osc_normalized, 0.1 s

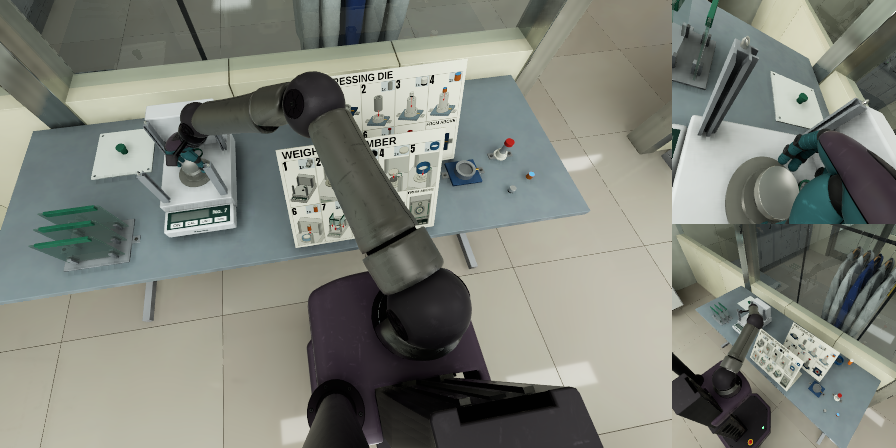R 597 479 110, 0 0 -100, 50 87 0, 64, tips 15 7 125, 24 86 125, 6 87 125, -10 41 66, -22 40 59. Base. Camera 4 146 846, 42 -7 -91, -16 -99 0

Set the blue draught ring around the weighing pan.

[0.000, 0.000, 0.050, 0.000, 0.000, 0.000, -0.73, 0.000, -0.038, 0.000, 0.000, 0.044, 0.000, 0.000, 0.037, 0.000, 0.000, 0.000, 0.000, 0.006, 0.000, 0.003, 0.000, 0.000, 0.000]
